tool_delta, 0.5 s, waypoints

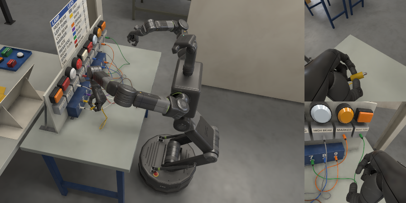R -77 1020 1509, -26 94 -22, -64 1 77, 11, tips 18 29 106, 18 66 107, 7 44 74, -10 40 66, -21 39 60. L -266 1098 933, -39 88 -25, -75 -15 65, 2, tips 18 -34 106, 20 -57 108, 7 -45 63, -10 -44 55, -22 -42 51. Base. Camera 1299, 6 73 68, 100 -8 0

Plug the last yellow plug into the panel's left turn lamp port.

R500500500500500500501t500500500i500500500m500501499r500500500l500500500 L538544504467489557498t501491495i501509495m500500500r500500500l501500500 B500500500
